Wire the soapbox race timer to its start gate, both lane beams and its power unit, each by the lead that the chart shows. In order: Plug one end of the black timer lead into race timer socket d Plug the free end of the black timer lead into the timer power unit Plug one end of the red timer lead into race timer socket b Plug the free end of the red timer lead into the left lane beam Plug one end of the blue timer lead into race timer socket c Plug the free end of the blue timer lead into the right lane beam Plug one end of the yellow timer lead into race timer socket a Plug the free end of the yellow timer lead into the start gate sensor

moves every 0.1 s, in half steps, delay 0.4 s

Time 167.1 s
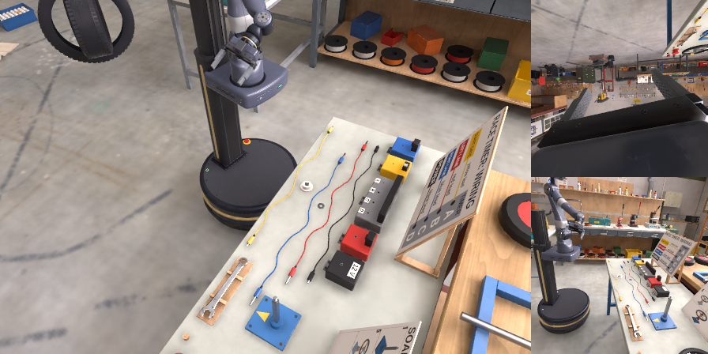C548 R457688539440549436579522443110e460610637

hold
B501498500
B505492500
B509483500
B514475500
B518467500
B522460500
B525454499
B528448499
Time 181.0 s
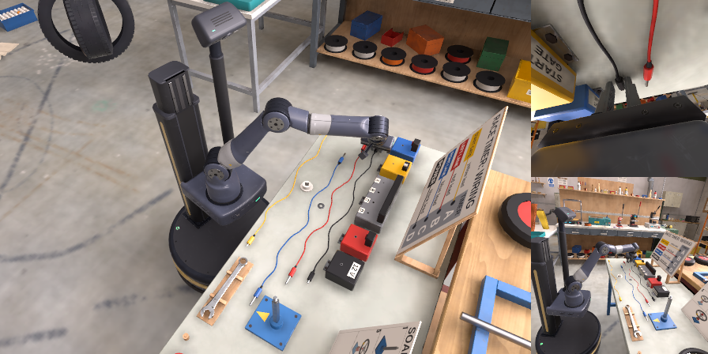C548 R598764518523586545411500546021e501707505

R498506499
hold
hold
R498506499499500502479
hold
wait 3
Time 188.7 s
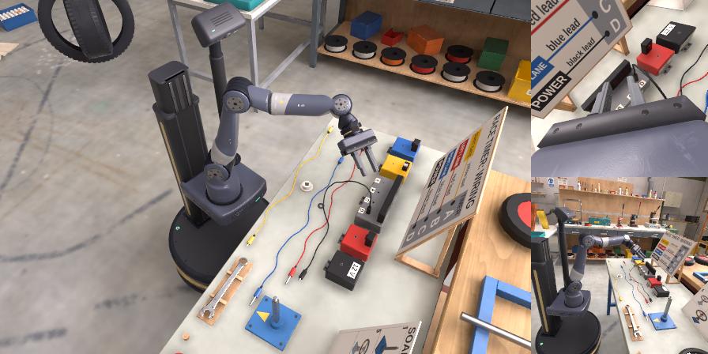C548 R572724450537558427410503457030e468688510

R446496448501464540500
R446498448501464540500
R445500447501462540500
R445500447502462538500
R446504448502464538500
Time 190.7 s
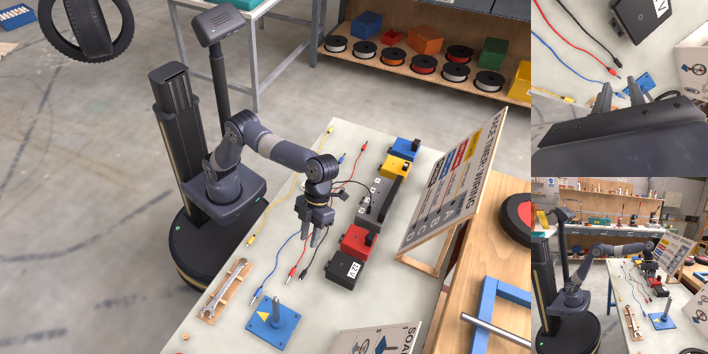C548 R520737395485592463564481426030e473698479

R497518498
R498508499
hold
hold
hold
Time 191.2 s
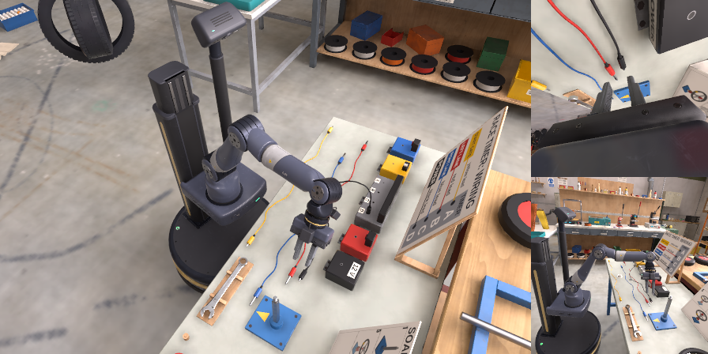C548 R515751389472587459582500443030e476700476

hold
hold
R499498502
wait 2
R501512498500498500491
R505526493
R505542489
R504550488500498500500
R503542492
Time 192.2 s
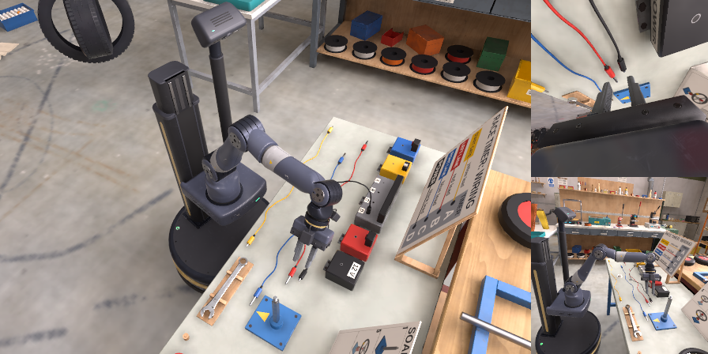C548 R516752389472587459582500443030e476700476

R501524498
R499514502
R499510502
hold
hold
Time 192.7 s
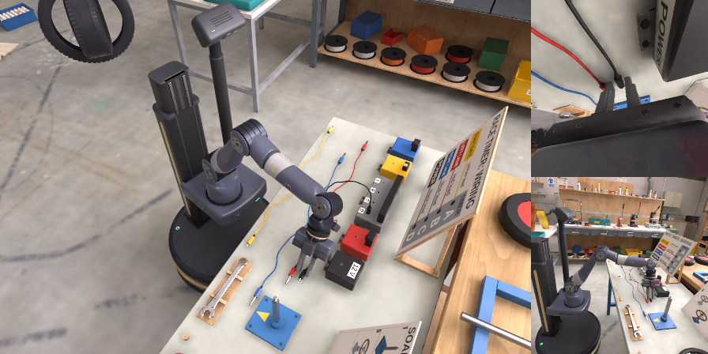C548 R517763386472587459583500445021e477702474

R497506500500500500479
hold
hold
R501506498
R501506498501500498500
hold
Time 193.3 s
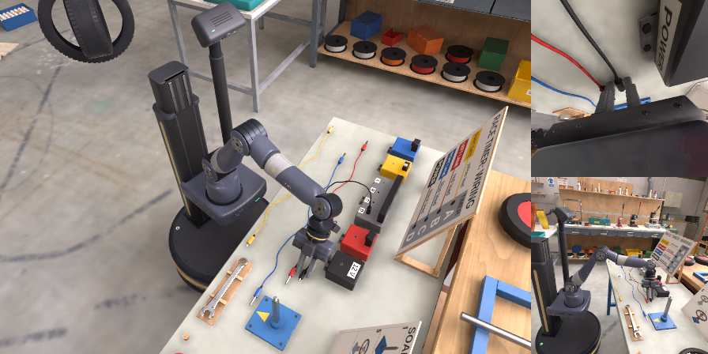C548 R517764387472586458583500445019e478702474

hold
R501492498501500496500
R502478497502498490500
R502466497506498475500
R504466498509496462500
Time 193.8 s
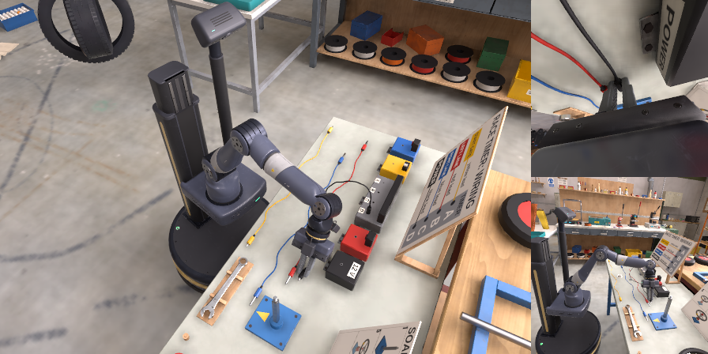C548 R517764387472587458583500444012e477702474

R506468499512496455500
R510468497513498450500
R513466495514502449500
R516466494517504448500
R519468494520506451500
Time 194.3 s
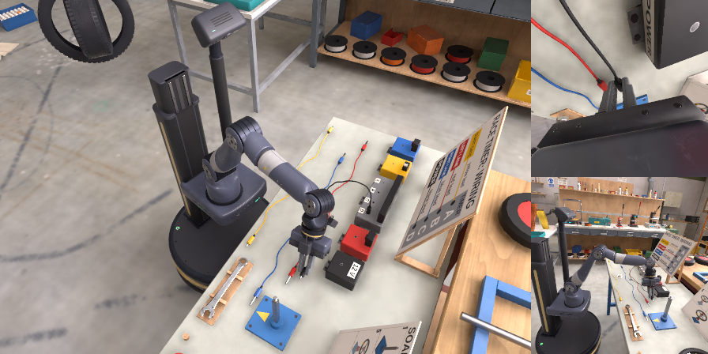C548 R518759386488592462583488446013e473700475

R520468492519510452500
R522470493522512452500
R525472493523514453500
R527474492525516457500
R531476495527520458500
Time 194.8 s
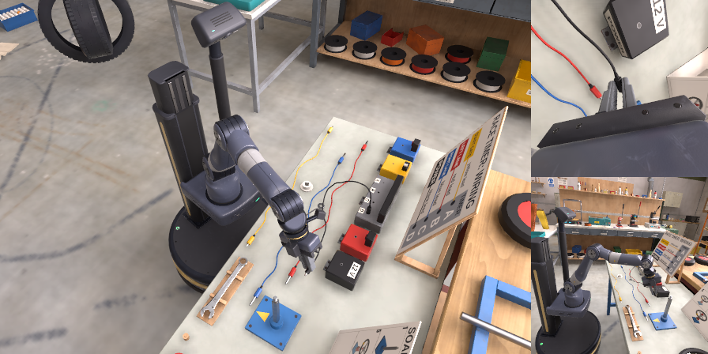C548 R522750384531592476569461440012e464697473

R532478496528522461500
R533480499531524463500
R534482504533526467500
R535486510533526470500
R535492517534528472500
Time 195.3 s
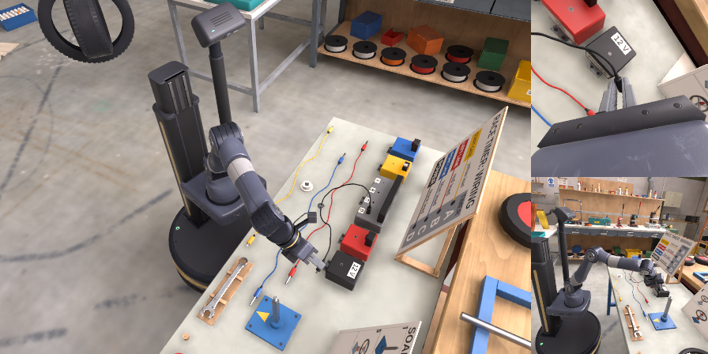C548 R529743382564576487540453421012e460699468

R533498523534528475500
R529502525535528481500
R524506522532526486500
R516514511523518492500
R509522504513510495500
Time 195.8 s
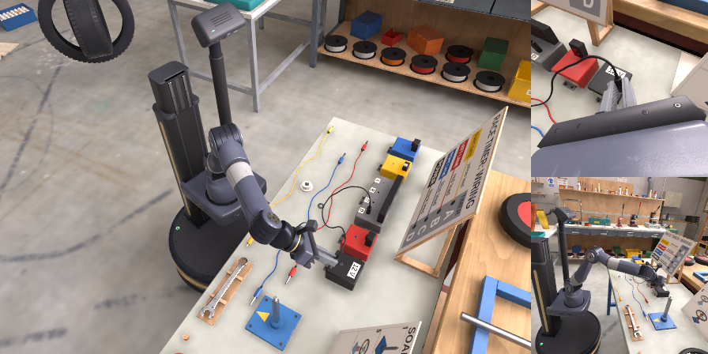C548 R539739384581557490506474404012e460699468

R503518502
R500510503
R499506502
R500504500
R500502500
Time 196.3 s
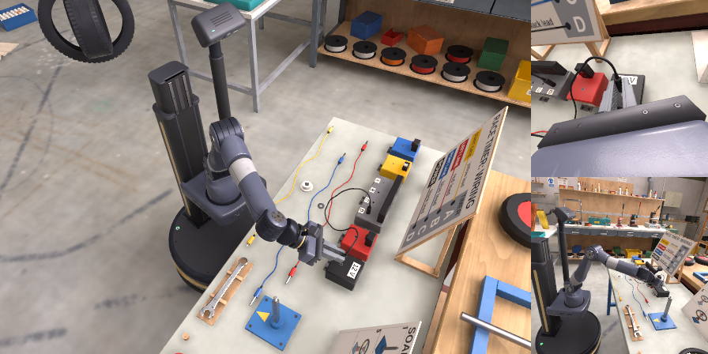C548 R545743388585550486484500401012e460697472

R499500502
hold
hold
R500506503
R503516507
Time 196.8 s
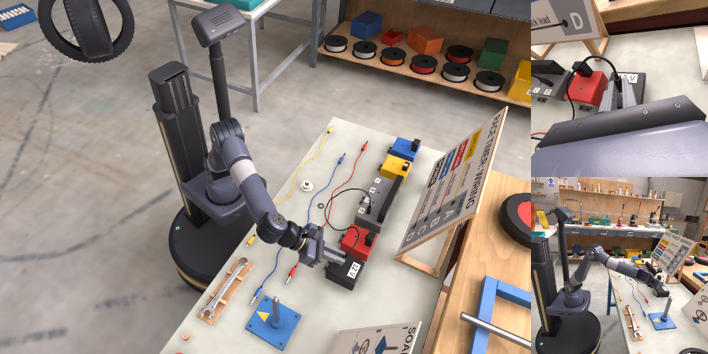C548 R545745388586550486484500401012e461698471

R501520506
R500518503
R499522502502500501500
R500532500
R500534500
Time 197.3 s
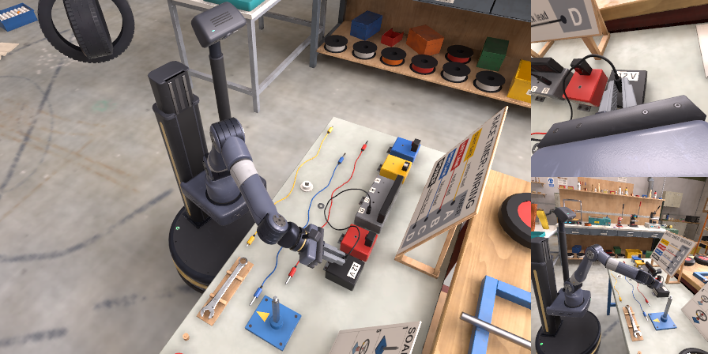C548 R546747389586550486484500401012e461698471

R497532500
hold
hold
R496516502
R496504502
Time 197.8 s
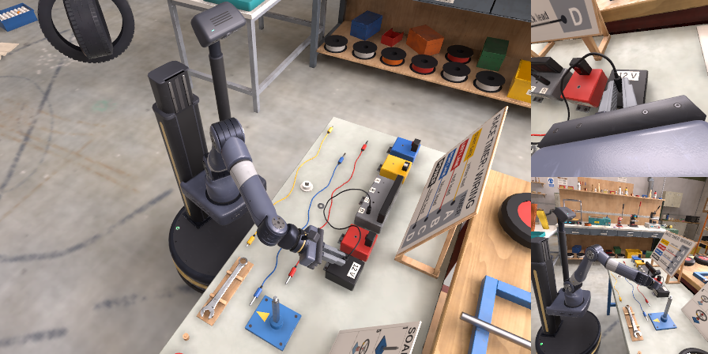C548 R546748388587547485484499401013e461698471

R496492502
R494484501
R497482500
R499488502
hold
hold
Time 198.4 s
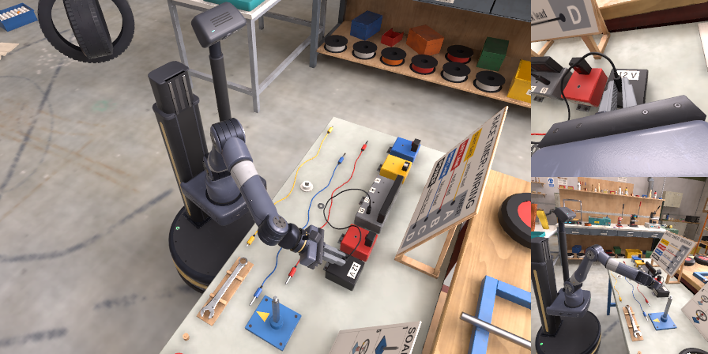C548 R546748389586550486484500401012e461698471

hold
R501504498
R504510498
R503514500
R499516502
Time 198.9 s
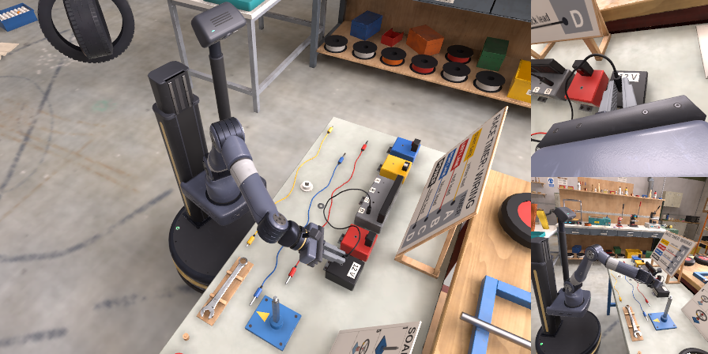C548 R546746389585550486484500401012e461697472

R497518500
R497522500
hold
R499524502
hold
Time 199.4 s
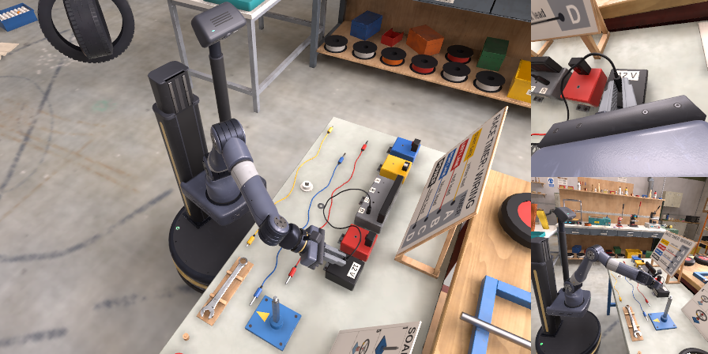C548 R546748388586550486484500401012e461698471

hold
hold
R500526500
R500528500
hold
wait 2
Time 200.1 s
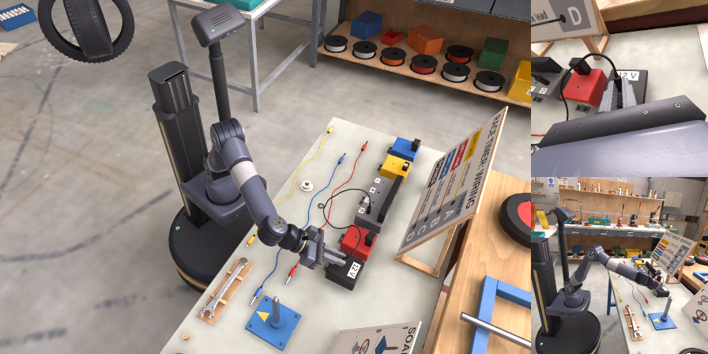C548 R546748388587548486484499401012e461698471

R496508502
R492488504501498508500
R485456507492492511500
R481428506482484512500
R475430507475476519500
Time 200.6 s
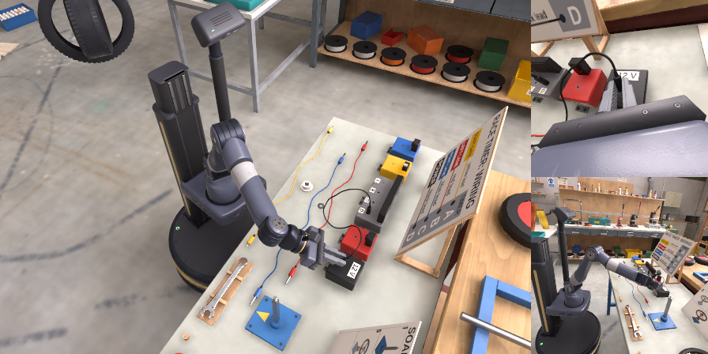C548 R546749388587548486484500401012e461698471

R469444510469470527500
R463456508465468532500
R455464505467466533500
R450474502470468535500
R446484497471470538500
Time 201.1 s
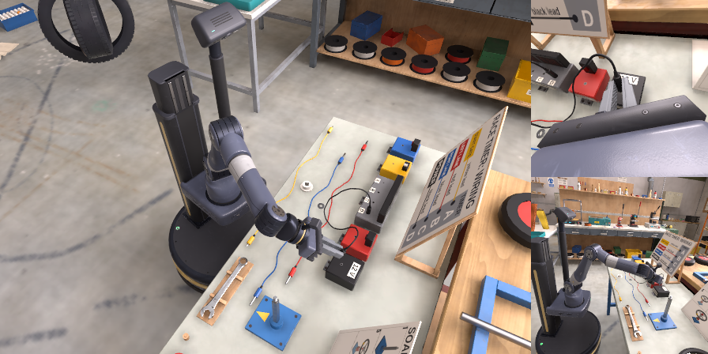C548 R543737389582556489496487401012e460697473

R448498491472472539500
R450514487473474542500
R458530487475476543500
R465540490475478546500
R476548493477480547500
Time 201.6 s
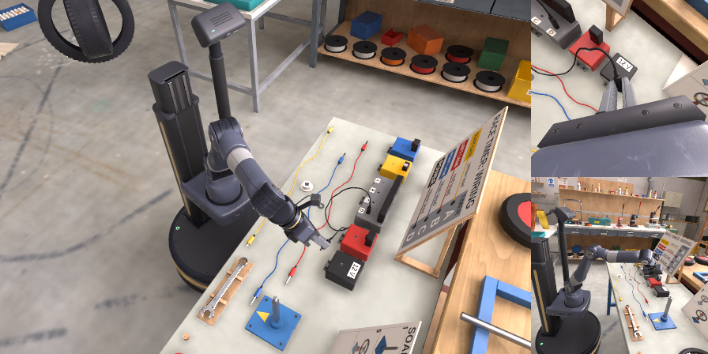C548 R530729390563577491533463413012e460697472

R483552496476482549500
R488554496477486550500
R491552499479488551500
R496556499478490553500
R497556500479494551500
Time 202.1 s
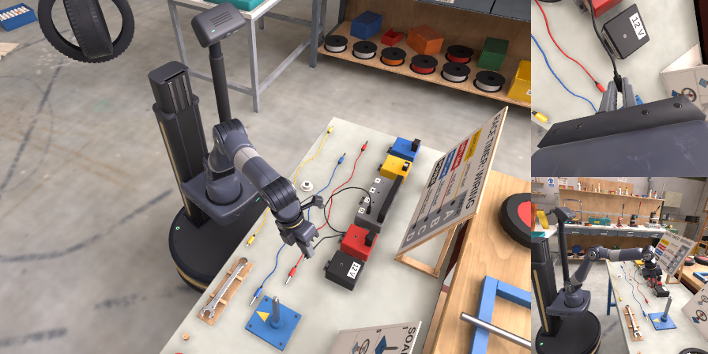C548 R520737387530594482567466434012e464699471

R497560500482496543500
R497560500487498532500
R499550502493500517500
R500538500498500506518
R497518500
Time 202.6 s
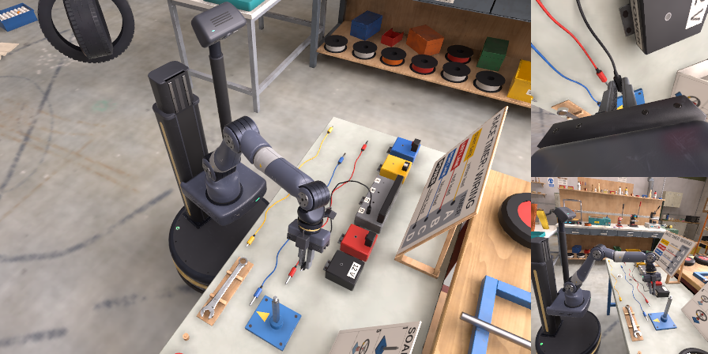C548 R518752386488592463584490447012e473700474

R497512500500500500500
hold
R499496502
R499486504
R501474508
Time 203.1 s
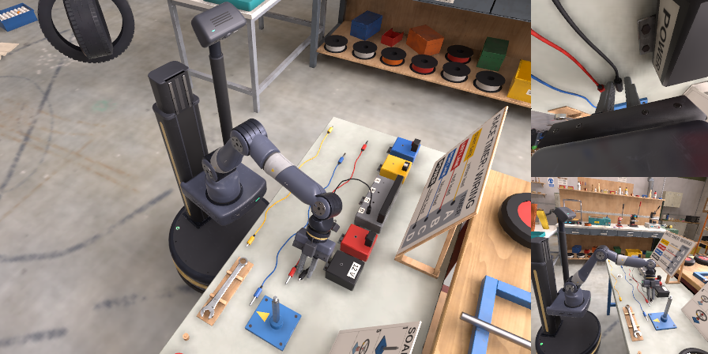C548 R518764386474587458586501448025e477702474

R501458513
R500448517
R499454516
R498470510
R498482506
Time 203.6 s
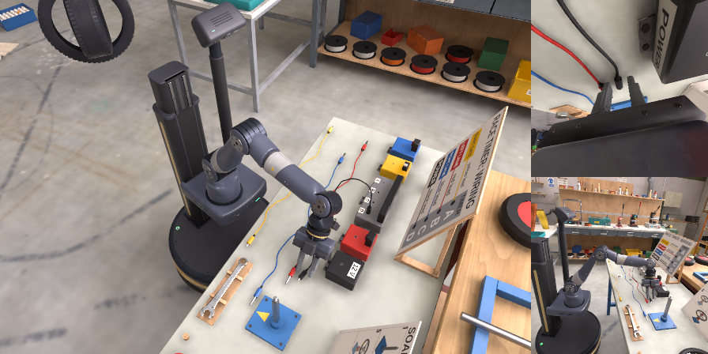C548 R518762387474587457586500448030e477702475

R500490503
hold
hold
hold
R496508495500506500491
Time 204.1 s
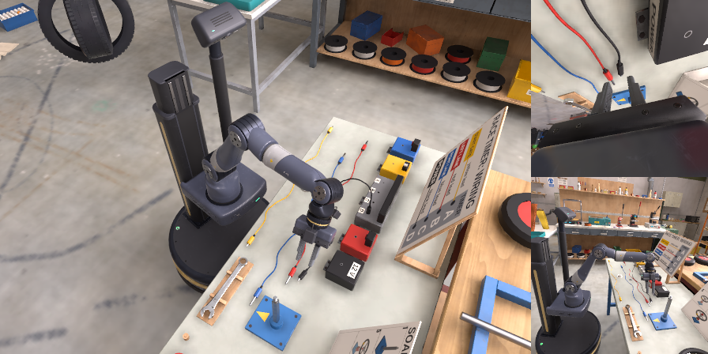C548 R518752390474587457586500448030e476700477

R494522488500512500500
R491540481500516500500
R492550480500520500500
R495542487
R498530496
R497518500
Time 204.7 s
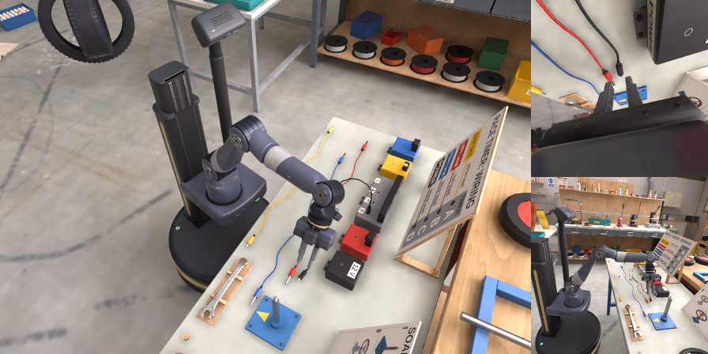C548 R518754389472587459583500445021e477701476

R499512502
hold
hold
R499504502501502498479
hold
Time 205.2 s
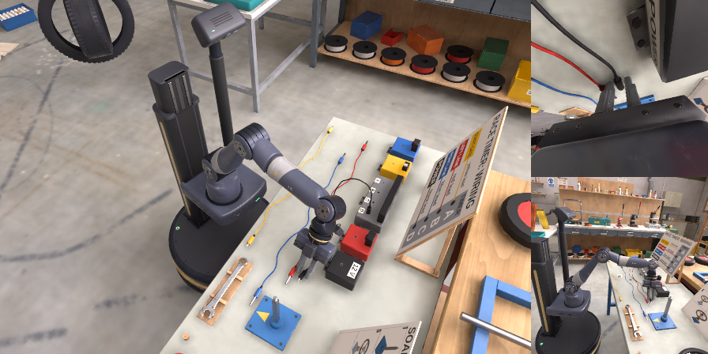C548 R517764386468587461578501437021e479705472

R499504502500500500500
hold
hold
hold
R501490498502500494500
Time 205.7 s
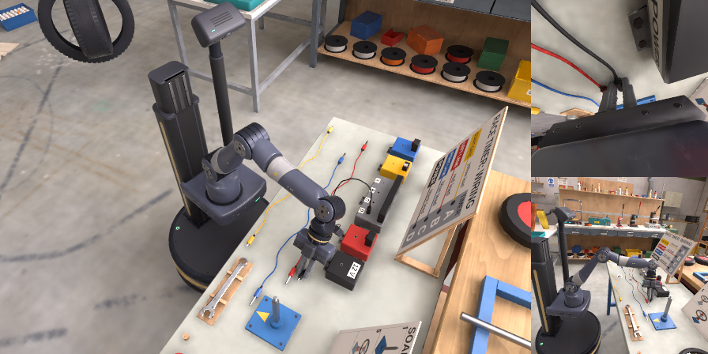C548 R517764386468587462577500437013e479705472

R501474498502498487500
R501462498505496472500
R506464499508496457500
R510464497509498448500
R513464495511500446500
R516462494513502446500
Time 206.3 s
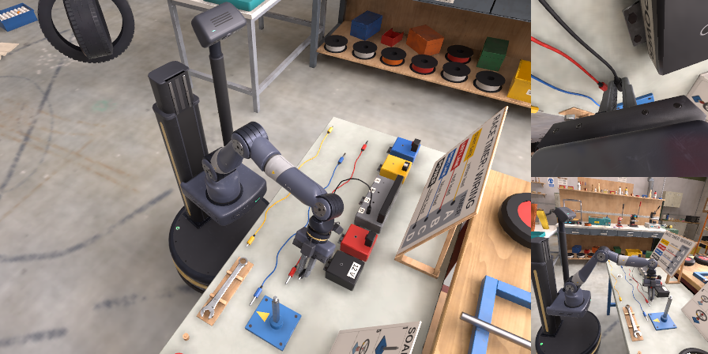C548 R517761386475589462578496438012e478704472

R519464494516504445500
R523466492516508445500
R526468491519510448500
R527470492521514449500
R530474492524516451500
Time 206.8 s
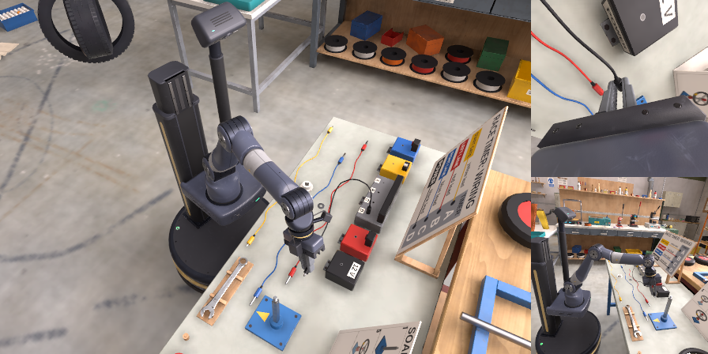C548 R521752384519594472569467435012e467698473

R533474494526520452500
R537476496528522456500
R537480504530524460500
R540486509532526461500
R539490518535528464500
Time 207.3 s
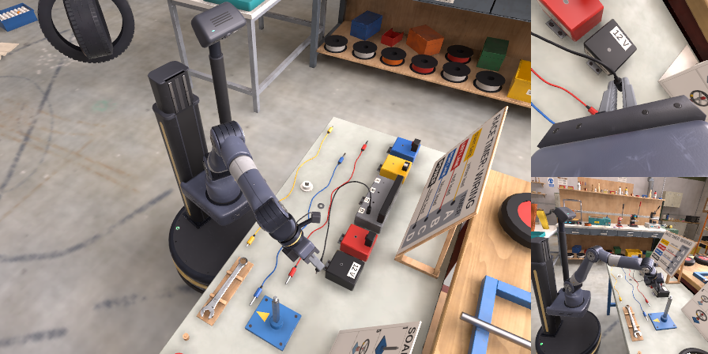C548 R529744382559579485540455420012e461699469

R536494525536528469500
R532500527537528475500
R529506525537526479500
R519516515526520487500
R511522505515510493500
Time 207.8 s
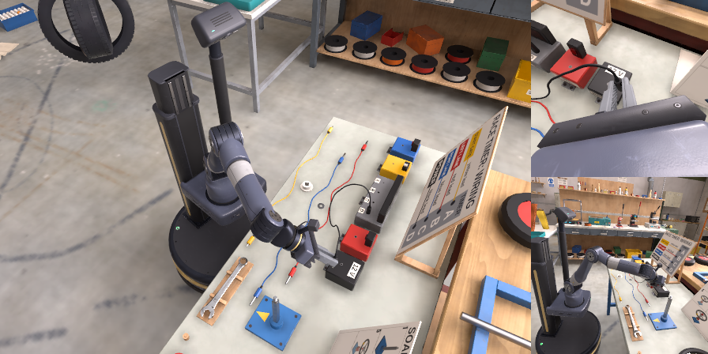C548 R539740384580558488504475403012e460699468

R506518502507504497500
R502512501
R499506502
R499504502
hold
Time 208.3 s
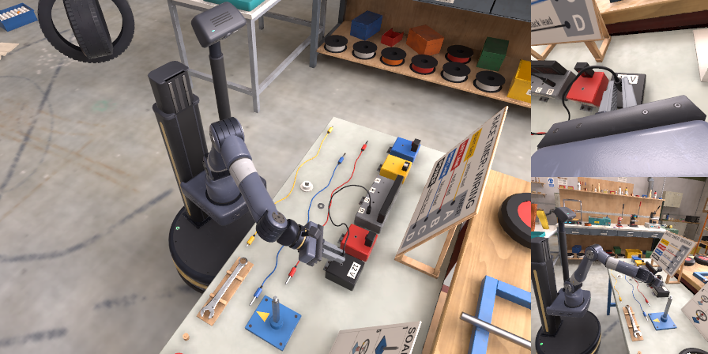C548 R545744388585550487484500401012e461697472

hold
hold
R499508502
R500518503
R502520504
R500518503
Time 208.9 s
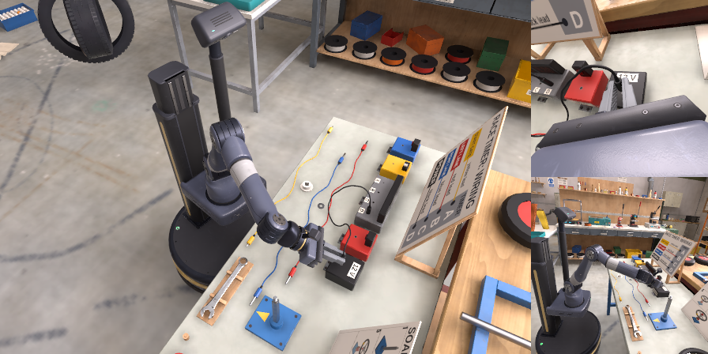C548 R545745388585550487484500401012e461698471

R502524501
R502528501
R502526501
hold
hold
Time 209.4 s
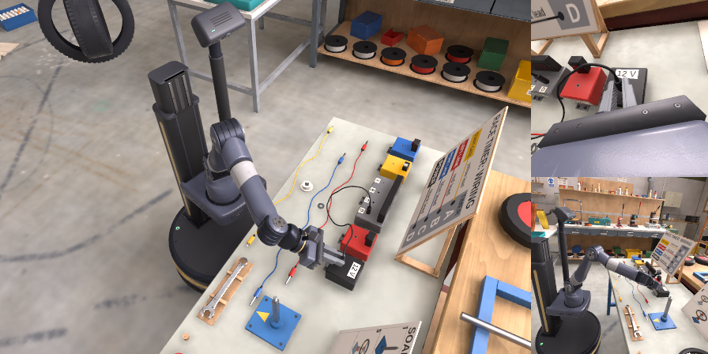C548 R545749388586550486484500401012e461698471

R502512501
R502506501
R502500501
R502496501
R502494501
hold
